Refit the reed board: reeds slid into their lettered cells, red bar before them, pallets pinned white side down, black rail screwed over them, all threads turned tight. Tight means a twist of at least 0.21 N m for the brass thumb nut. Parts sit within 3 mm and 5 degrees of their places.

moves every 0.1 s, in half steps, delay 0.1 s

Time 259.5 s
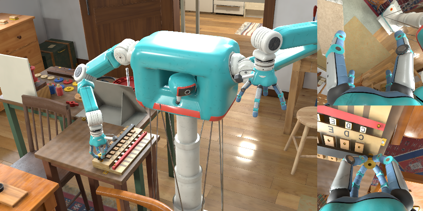C530 R417771602499600501416500446022t500483623i516500623m500519623r481500623e400694668 L580651506501600500410501544126t500573623i573500623m500427623r427500623e642608542

R499502502500556500500t500513493i478500487m500479489r521500489
R499502502500556500500t500514492i476500485m500477487r523500487
R499502502500554500500
R499502502502540501500
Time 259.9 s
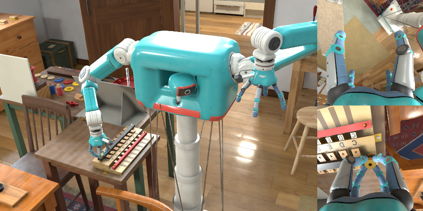C530 R417771602500600501401500489020t500484622i516500623m500518622r483500623e405698670 L580651506501600500410501544126t500573623i573500623m500427623r427500623e642608542

R500502500500496500500
hold
hold
hold
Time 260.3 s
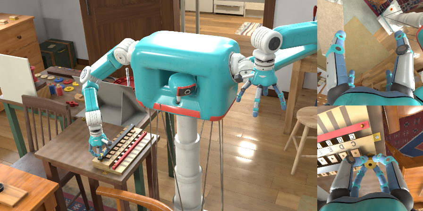C530 R417771602500600501400500492020t500484622i516500623m500518622r483500623e406699671 L580651507501600500410501544126t500573623i573500623m500427623r427500623e642608542

hold
Rt500512493i479501488m501481489r519501489
Rt500505498i491500496m500491497r509500497
Rt500499500i501500500m500501500r499500500
Rt500498500i502500500m500502500r498500500
Rt500497500i503500500m500503500r497500500
Rt500496500i503500500m500503500r496500500
Rt500494500i507500500m500506500r494500500
Rm500504500r496500500
Rt500496500r497500500
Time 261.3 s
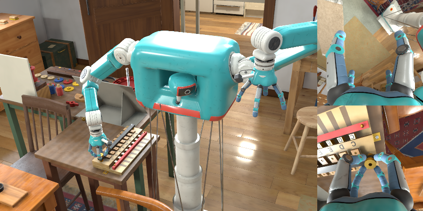C530 R417771602500600501400500492033t500478623i522500624m500524623r477500623e406699671 L580651507501600500410501544126t500573623i573500623m500427623r427500623e642608542

hold
hold
hold
Re488488498
Re467470486
